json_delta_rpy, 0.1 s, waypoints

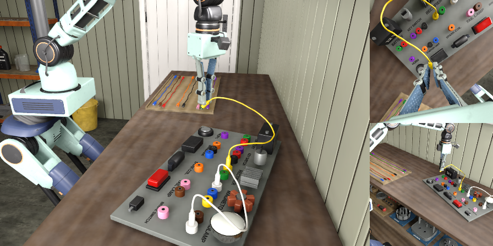R 599 -233 176, -1 2 -100, -68 -73 -1, 10. Base. Camera 614 -1035 446, -8 91 -40, 100 9 0

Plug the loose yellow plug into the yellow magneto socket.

{"arm": {"position": {"x": 3.7, "y": -77.5, "z": 2.0}, "rotation": {"roll": -7.8, "pitch": -8.1, "yaw": 7.5}, "grip": 0.00}, "base": {"forward": -0.3, "left": 0.2, "turn_left": 0.0}}
